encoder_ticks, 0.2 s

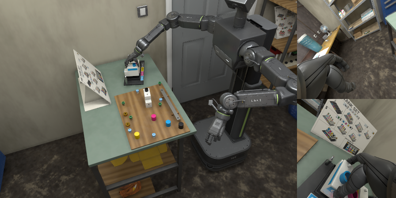R joints 87 55 -105 78 59 -48 59, 635 -382 135, 0 0 -100, 95 -33 0, 79, tips 13 -5 104, 20 88 105, 5 85 105, -9 36 47, -18 35 43. L joints 6 93 -10 112 58 -67 64, 469 484 233, 0 0 -100, -83 -56 0, 39, tips 13 -14 104, 20 -65 105, 5 -65 105, -8 -34 56, -18 -33 50. Torso joints 760. Base. Camera 894 1025 1127, -18 -70 -69, -95 31 -7
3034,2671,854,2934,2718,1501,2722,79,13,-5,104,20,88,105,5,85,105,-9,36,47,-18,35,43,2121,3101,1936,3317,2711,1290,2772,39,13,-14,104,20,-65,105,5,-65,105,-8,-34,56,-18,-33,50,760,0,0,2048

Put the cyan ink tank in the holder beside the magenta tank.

3022,2669,854,2930,2707,1511,2731,63,15,37,101,19,68,108,5,66,105,-9,36,47,-18,35,43,2121,3102,1935,3317,2712,1291,2773,39,13,-14,104,20,-64,106,5,-66,105,-9,-34,56,-17,-33,50,760,0,0,2048
